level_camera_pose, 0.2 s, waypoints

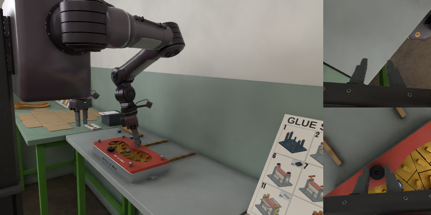R -94 331 950, 25 97 3, 11 0 -99, 29. L -390 307 1126, 1 100 0, -38 1 -92, 38. Base. Camera 399, 1 19 98, 100 -3 0
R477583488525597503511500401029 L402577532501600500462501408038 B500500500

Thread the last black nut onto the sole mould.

R477583488524597495482500402000
